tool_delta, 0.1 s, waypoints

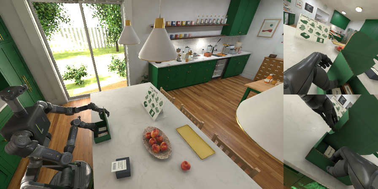R -528 991 883, 14 99 5, 92 -15 36, 0, tips 14 39 124, 21 52 124, 4 52 125, -13 52 122, -28 54 109. L -428 905 1000, 43 46 -78, -90 10 -43, 53, tips 13 -12 124, 21 -80 125, 4 -80 126, -12 -80 122, -27 -83 109. Base. Camera 1042, -1 53 85, 100 1 0

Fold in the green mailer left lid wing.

R499498511501500501500t503518493i499494497m501494497r501496498l501498500 L516498516498500500485t501493500i500508500m500510500r500508500l500507500 B500500500
